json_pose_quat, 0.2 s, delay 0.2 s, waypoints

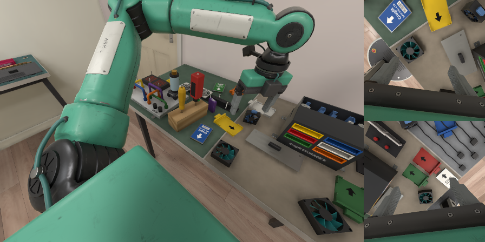R 583 -347 283, 0 0 -100, -64 -77 0, 96. L 493 116 200, 0 1 -100, 75 -66 -1, 96. Base. Camera 114 54 474, 51 48 -71, 68 -73 0
{"right": {"position": [0.583, -0.347, 0.283], "rotation": [0.000, 0.940, -0.341, 0.000], "gripper": 0.096}, "left": {"position": [0.493, 0.116, 0.200], "rotation": [0.004, -0.911, -0.412, 0.001], "gripper": 0.096}, "base": [0.000, 0.000, 0.000]}

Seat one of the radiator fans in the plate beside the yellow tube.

{"right": {"rotation": [0.000, 0.940, -0.341, -0.001]}, "left": {"position": [0.477, 0.019, 0.166], "rotation": [0.001, -0.901, -0.433, 0.000]}, "base": [0.000, -0.001, 0.000]}
